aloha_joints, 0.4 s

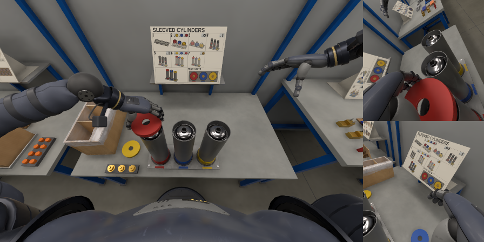R joints 129 74 -129 86 -39 66 160, 504 -362 1206, -26 44 -86, 86 50 0, 96, tips 15 -28 114, 21 121 114, 4 122 116, -12 122 112, -29 118 91. L joints 76 65 -75 131 89 -59 -5, 394 138 1107, 1 0 -100, -35 94 0, 96, tips 15 19 119, 21 -111 121, 4 -110 123, -12 -106 122, -28 -104 102. Torso joints 805. Base. Head 0 55. Camera 123 -2 1506, 57 0 -82, 0 -100 0
[1.319, 1.130, -1.302, 2.295, 1.561, -1.024, -0.081, 1.00, 0.015, 0.019, 0.119, 0.021, -0.111, 0.121, 0.004, -0.110, 0.123, -0.012, -0.106, 0.122, -0.028, -0.104, 0.102, 2.256, 1.291, -2.243, 1.508, -0.688, 1.150, 2.795, 1.00, 0.015, -0.028, 0.114, 0.021, 0.121, 0.114, 0.004, 0.122, 0.116, -0.012, 0.122, 0.112, -0.029, 0.118, 0.091, 0.805, 0.000, 0.000, 0.000, -0.001, 0.960]

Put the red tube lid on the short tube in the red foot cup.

[1.267, 1.131, -1.323, 2.293, 1.504, -0.971, -0.091, 1.00, 0.013, 0.011, 0.121, 0.020, -0.103, 0.124, 0.005, -0.104, 0.125, -0.012, -0.103, 0.122, -0.028, -0.104, 0.102, 2.257, 1.293, -2.243, 1.508, -0.688, 1.151, 2.794, 1.00, 0.015, -0.029, 0.114, 0.021, 0.121, 0.114, 0.003, 0.122, 0.115, -0.012, 0.123, 0.112, -0.029, 0.118, 0.091, 0.805, 0.000, 0.000, 0.001, 0.000, 0.960]
